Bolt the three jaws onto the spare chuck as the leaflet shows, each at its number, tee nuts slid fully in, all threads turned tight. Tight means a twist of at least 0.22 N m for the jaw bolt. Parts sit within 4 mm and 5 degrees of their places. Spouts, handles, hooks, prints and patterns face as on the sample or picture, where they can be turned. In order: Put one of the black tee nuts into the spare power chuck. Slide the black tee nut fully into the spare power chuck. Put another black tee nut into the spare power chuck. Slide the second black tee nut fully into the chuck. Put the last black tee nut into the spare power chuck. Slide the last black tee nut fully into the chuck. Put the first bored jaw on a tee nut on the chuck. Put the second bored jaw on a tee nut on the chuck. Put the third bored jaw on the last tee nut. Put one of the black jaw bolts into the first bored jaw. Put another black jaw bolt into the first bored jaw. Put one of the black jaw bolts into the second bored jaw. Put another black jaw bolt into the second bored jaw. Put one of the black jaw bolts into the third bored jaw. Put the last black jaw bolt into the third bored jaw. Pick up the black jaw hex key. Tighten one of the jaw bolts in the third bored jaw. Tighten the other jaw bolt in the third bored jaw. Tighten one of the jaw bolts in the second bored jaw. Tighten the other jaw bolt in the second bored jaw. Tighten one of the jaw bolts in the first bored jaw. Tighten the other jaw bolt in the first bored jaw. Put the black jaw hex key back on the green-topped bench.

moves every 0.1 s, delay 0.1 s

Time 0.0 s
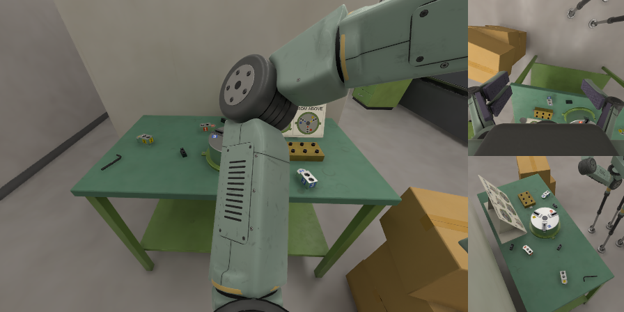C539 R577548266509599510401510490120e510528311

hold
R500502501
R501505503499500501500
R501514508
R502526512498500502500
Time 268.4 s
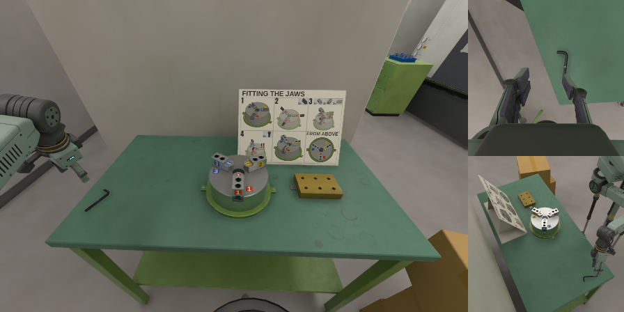C539 R378598344467591526583541461060e417561242

done
